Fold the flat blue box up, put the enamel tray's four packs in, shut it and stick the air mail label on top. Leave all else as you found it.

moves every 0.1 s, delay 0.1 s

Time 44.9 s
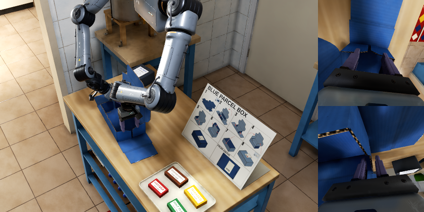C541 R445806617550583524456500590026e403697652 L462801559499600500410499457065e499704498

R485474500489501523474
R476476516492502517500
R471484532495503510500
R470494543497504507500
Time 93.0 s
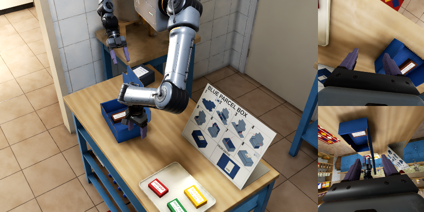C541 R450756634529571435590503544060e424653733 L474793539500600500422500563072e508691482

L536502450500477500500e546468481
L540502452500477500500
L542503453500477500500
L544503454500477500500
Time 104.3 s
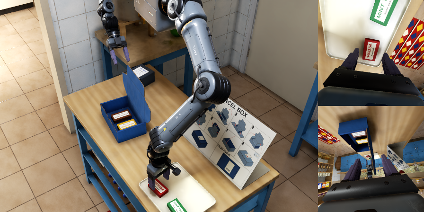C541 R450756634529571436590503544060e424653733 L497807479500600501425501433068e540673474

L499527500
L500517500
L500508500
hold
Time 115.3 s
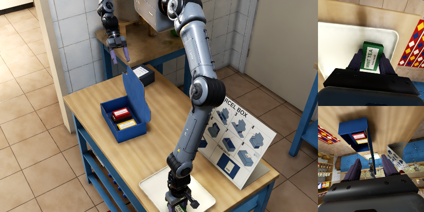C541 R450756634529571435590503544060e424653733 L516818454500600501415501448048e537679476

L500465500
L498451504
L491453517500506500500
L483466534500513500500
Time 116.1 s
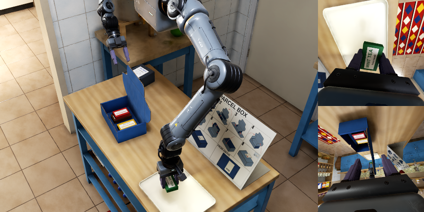C541 R450756634529571435590503544060e424653733 L506794472500600500403500474048e547661471

L472501553500528500500
L473500553500528500500e478520501
L473500553500529500500
L472500552500529500500
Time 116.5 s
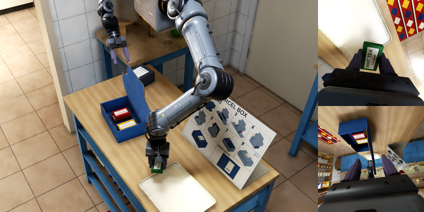C541 R450756634529571435590503544060e424653733 L495794496500600500402500517048e540669472

L473501553501528499500
L473500554501528500500
L472500553500529500500
L473500553500529500500
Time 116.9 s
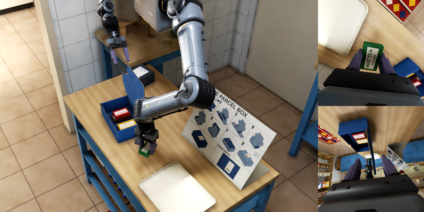C541 R450756634529571435590503544060e424653733 L483794519500600500418500558048e527680475

L474500554500528500500e453526520
L475500554500526500500
L475500554500517500500
L476500554500507500500
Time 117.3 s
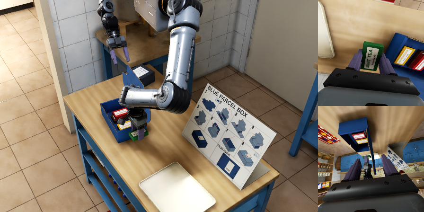C541 R450756634529571435590503544060e424653733 L471794543500600500450500587048e507692484

L476500554
L476503553
L479516547
L484530537
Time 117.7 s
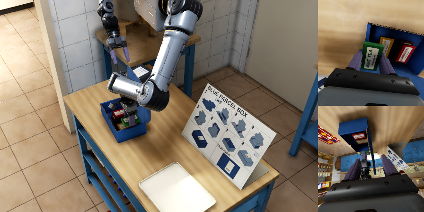C541 R450756634529571435590503544060e424653733 L460795566500600500455500590048e491703501

L491536521
L497533506
L500523499
L501513499
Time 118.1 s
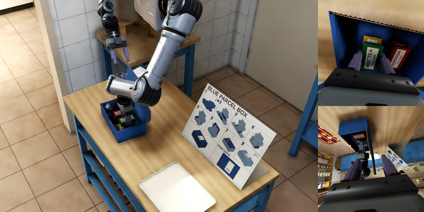C541 R450756634529571436590503544060e424653733 L456809577500600500455501590048e485709513

L500507499500500500500
L500504499500500500514
hold
hold
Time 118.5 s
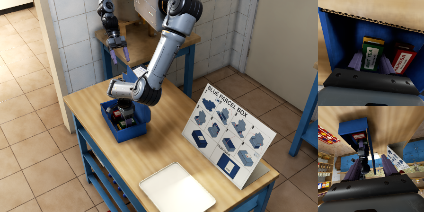C541 R450756634529571435590503544060e424653733 L456813577500600500455500589048e486709514

hold
hold
hold
hold
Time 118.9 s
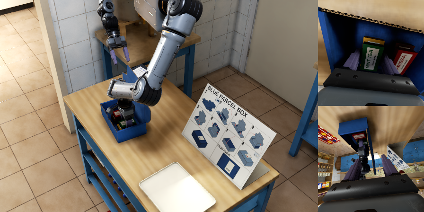C541 R450756634529571435590503544060e424653733 L456813577500600500455500589062e486710514

hold
R507516485500500500467 L499489500
R514532470 L500476499
R517538462500500499500e487554473 L502462495501498499500
R516536466e490549471 L504453495503493498460
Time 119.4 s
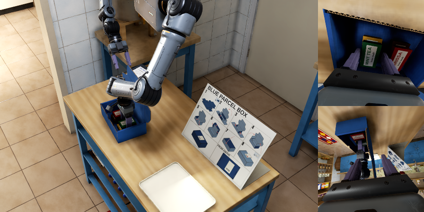C541 R452762628529571435590503544053e422664729 L456808577500600500455500590062e486709512

R511528473 L507456493508485497460
R509520482500500500474 L511466488513477496460
R505510491 L514474484515473495460
L514477481515473494460
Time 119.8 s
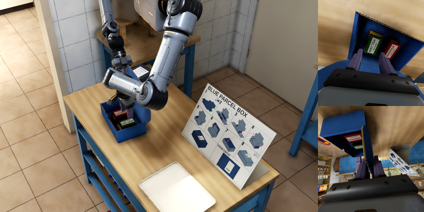C541 R458775615530570435590503544013e419681719 L459790573502599512437492577042e493705501

L514478480516473494472e546479464
L515478479516472495500e549475467
L515478479516472495500
L514478480516473495500
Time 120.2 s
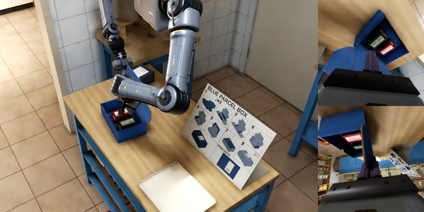C541 R458776615530570435590503544007e419681718 L465780565500594535411484542000e513696486

L516478481516473496500
L519478483516473496500
L523480487516473495500
L526482493515473495500
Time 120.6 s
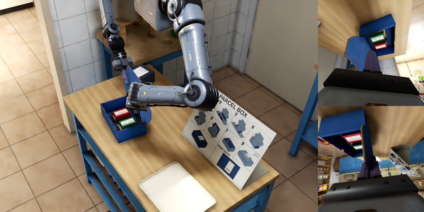C541 R458776615530570435590503544007e419681718 L472770556488583554401486499000e535682477

L530484500515474496500
L532489505513477496500
L536507510508486498500
L535524514503495500500
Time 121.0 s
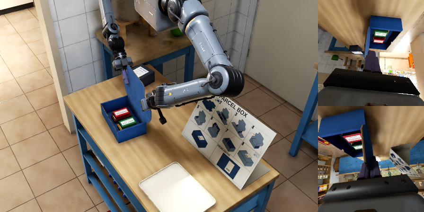C541 R458776615530570435590503544007e419681718 L485763555471572563408498460000e552666475

L522532514
L508530509
L501518504
L500506501
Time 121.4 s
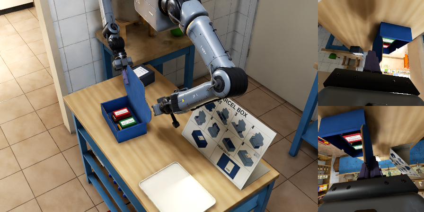C541 R458776615530570435590502544007e419681718 L494775561468571563410499456000e554672478

hold
hold
L494500497500500500540
L489500494500500500540
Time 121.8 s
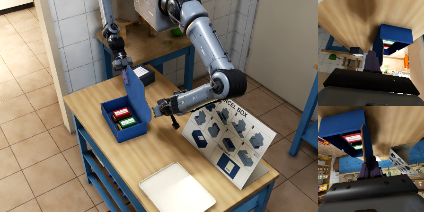C541 R458776615530570435590502544007e419681718 L494776561468571563410499456000e554673479

L488500494500500500540
L489500496500500500540
L490500499500500500540
L489499502500500500540
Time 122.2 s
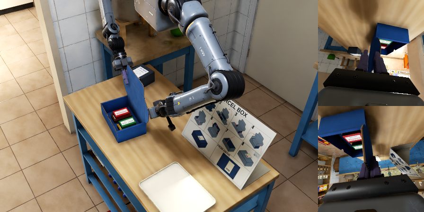C541 R458776615530570435590502544007e419681718 L489776558468571563410499456028e553674478

L488499507500500500540
L487500512500500500531
L487500518
L487499523
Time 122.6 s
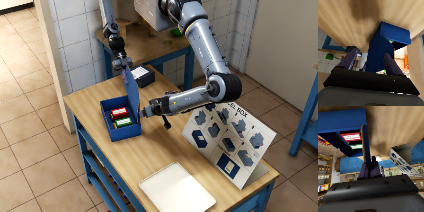C541 R458776615529570435590503543007e420681718 L485776561468571563410499456080e551678479

L488499526e490518506
L489499526
L491499520
L495500515
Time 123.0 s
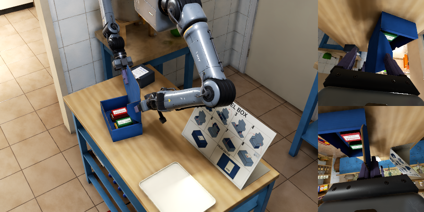C541 R458776616529570435590502543007e420681719 L479776571468571562411499455080e547685482

L498500509
hold
hold
L501500501501501500460
L501500501501501500460
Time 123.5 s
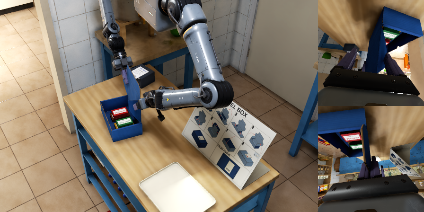C541 R458776615529570435590503543007e420681719 L478776574468571563411499455080e546688483

L501500501500500500460
hold
L501500501500501500460
L501500501500501500460
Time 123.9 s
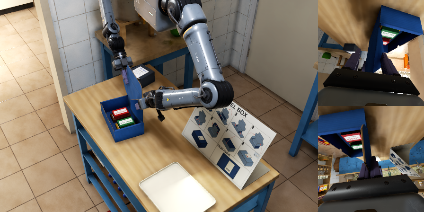C541 R458776615530570435590502544007e419681718 L478776573468571563411499455052e546687483

L501500501500500500460
hold
hold
L500500501
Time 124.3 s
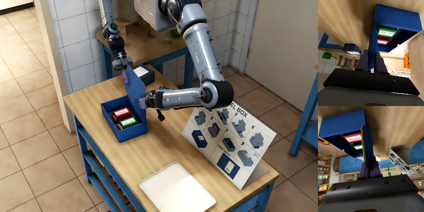C541 R458776615530570435590502544007e419681718 L479776573468571563411499455015e546687483

hold
hold
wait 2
R500501499500500500515
hold
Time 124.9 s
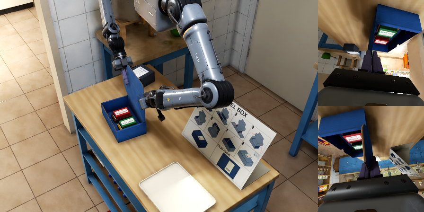C541 R458776615530570435590502544007e419681718 L478776573467571562411498455007e547687483

hold
R500501499500500501500
hold
hold
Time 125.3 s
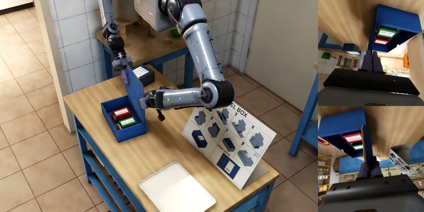C541 R458776615530570436590502544018e419681718 L478776573467571562411498455007e547687483

R497493507
R491479519
R486469529
R486466532
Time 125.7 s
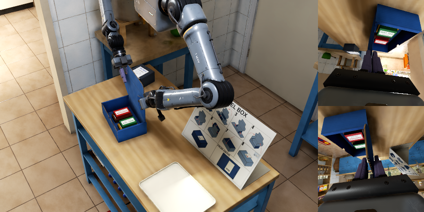C541 R457773617530570436590502544022e420676721 L478776573467571562411498455007e547688483

R495473531500500500478
R509487528
R516506522
R511524513
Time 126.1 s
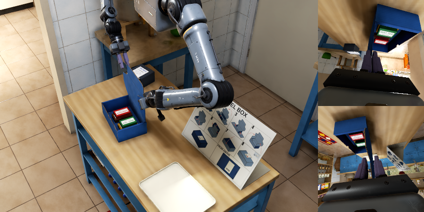C541 R454761630529571436590503544022e423660731 L478776574468571563411499455007e546688483

R503533506
R498533501
R494524498500500500540
R491511495500500500540
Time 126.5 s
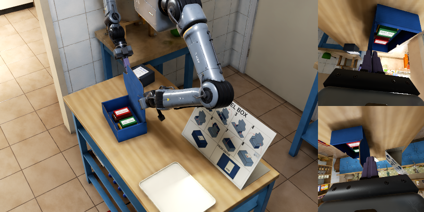C541 R457773635530571436590502544000e423667729 L478776574467571562411499455007e546688483

R489502494500500500540
R490500495501500500540
R492500494500500500540
R493500491500500500540
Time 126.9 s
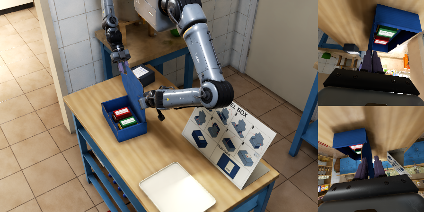C541 R453776633530571436590502544029e422669727 L478776574467571562411498455007e546688483

R495500488500500500537
R498499484
R503499481
R508499478e495513490
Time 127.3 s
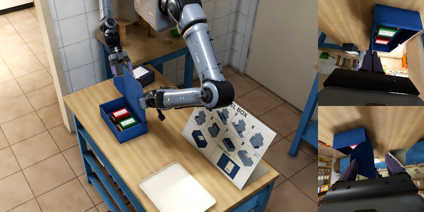C541 R452776629530571436590502544080e421672725 L478776573466571561412498453007e547688484

R512499476e495515488
R513499476e497516488
R512499479
R509499485
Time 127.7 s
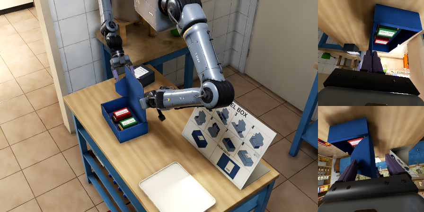C541 R455776620530571436590502544080e419678720 L479776573467571562411498455007e547687483

R505499491
hold
R501500499
R501500500500500500460
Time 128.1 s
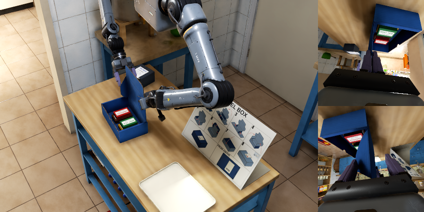C541 R458776615530571436590502544080e419681718 L479776573467571562411499455007e547687483

R501500500500500500460
R501500500500500500460
R500500500500500500460
R500501501500500500460
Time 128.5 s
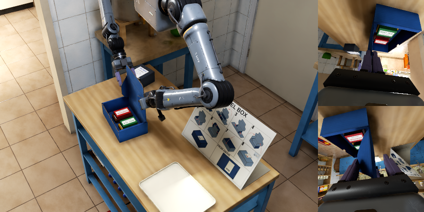C541 R458776615529571436590502543063e419681718 L479776574468571563410499455007e546687483

R501501501500499500460
R501501500500499500460
R499500499
hold
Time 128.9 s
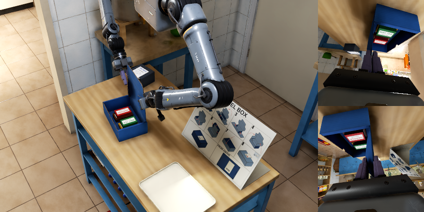C541 R458776615530570436590502544012e419681718 L478776574468571563411499455007e546688483

L501500501500501500500
hold
L500500500
hold
hold
L500500500500501500519
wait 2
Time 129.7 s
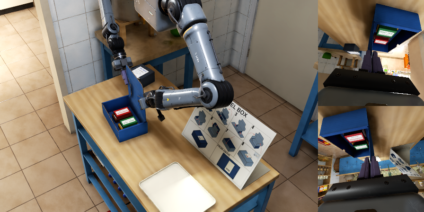C541 R458776615530570436590502544007e419681718 L478776574468571563410499456007e546688483

hold
hold
hold
L503493495501500498500
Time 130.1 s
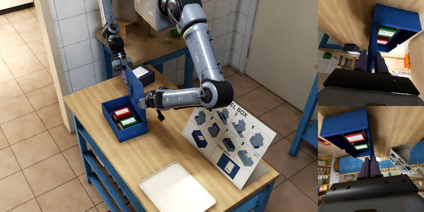C541 R458776615530570435590502544007e419681718 L478776574468571563410499456026e546687483

L508482486502500496500
R497501497502500496500 L511468479500500496500
R492501495505500491500 L513457478496500496500
R487503493507500486500 L503457494492500497500
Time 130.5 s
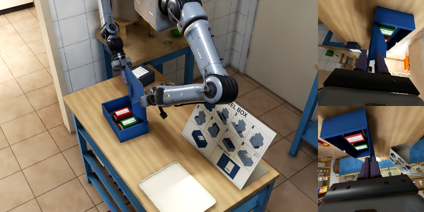C541 R457776614533570437590497544007e419682717 L482766567472572563410503456026e548679479

R485505492509500482500 L486465519491500497500
R484507494510500481500 L470478537492501497526
R486507495509500484500 L460491541491501497500
R490506498506500489500 L459499539492500497500
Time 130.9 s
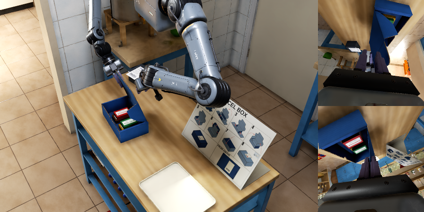C541 R451777611551567446585469542007e412684709 L475753576475581553410502456026e542682478

R495504500503500495500 L464501534493500497500e428543530
L472502521494500498500
L478505505
L484510494
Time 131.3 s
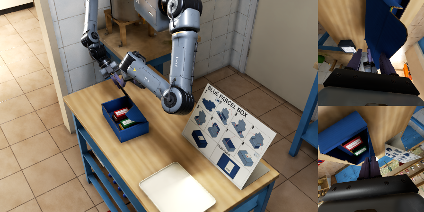C541 R449778610556565448583462541007e410686705 L460754588478587545410500456052e514701490

L485515491
L486520492
L488524493
L491526494
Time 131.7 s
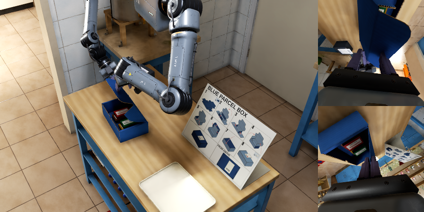C541 R449779610556565448583461540007e410686705 L454760585478587545410500456051e513702491

L493526495
L497525497
L503523500
L508519503
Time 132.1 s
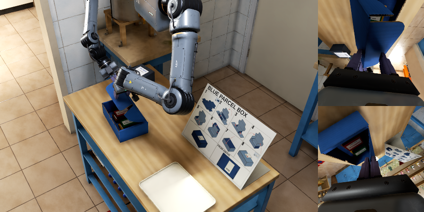C541 R449779610556565448583460540007e410686705 L452770584478586545410500456053e515704493

L510517503
L508513502
L505508501
hold
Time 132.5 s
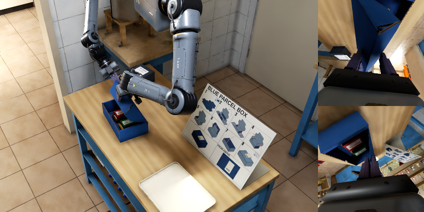C541 R449779610556565448583461540007e410686705 L454774585478587545410500456052e518705494

R500500500500500501500
hold
R497502499502500498500 L500506498501500497500
R493505497505500492500 L497512495503499494500
